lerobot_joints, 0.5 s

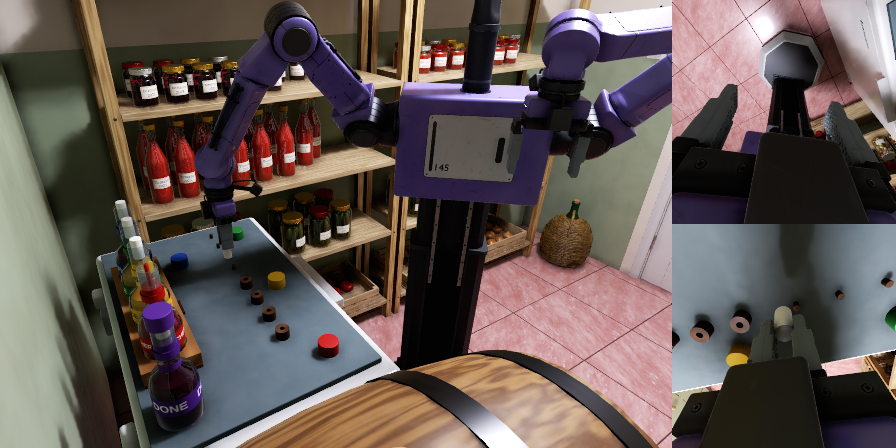R joints 147 22 -59 120 46 -35 -31, 229 -570 962, 0 0 -100, -80 -60 0, 20. L joints 155 39 65 122 -7 -103 101, 320 102 1239, 0 0 -100, 0 -100 0, 94. Torso joints 823. Base. Camera 1124 -124 1522, -87 -16 -47, -18 98 0
{"right_j1.pos": 147.2, "right_j2.pos": 22.2, "right_j3.pos": -59.3, "right_j4.pos": 119.6, "right_j5.pos": 45.9, "right_j6.pos": -35.2, "right_j7.pos": -31.1, "right_grip.pos": 21, "left_j1.pos": 155.3, "left_j2.pos": 39.2, "left_j3.pos": 64.8, "left_j4.pos": 122.0, "left_j5.pos": -6.6, "left_j6.pos": -102.9, "left_j7.pos": 101.0, "left_grip.pos": 100, "t1.pos": 822.8, "forward.pos": 0.0, "left.pos": 0.0, "turn_left.pos": 0.0}

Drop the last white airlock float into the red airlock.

{"right_j1.pos": 143.9, "right_j2.pos": 9.3, "right_j3.pos": -54.5, "right_j4.pos": 105.6, "right_j5.pos": 47.9, "right_j6.pos": -57.9, "right_j7.pos": -6.7, "right_grip.pos": 16, "left_j1.pos": 155.3, "left_j2.pos": 39.3, "left_j3.pos": 64.8, "left_j4.pos": 122.0, "left_j5.pos": -6.6, "left_j6.pos": -102.9, "left_j7.pos": 101.0, "left_grip.pos": 100, "t1.pos": 822.6, "forward.pos": 0.2, "left.pos": 0.0, "turn_left.pos": 0.0}
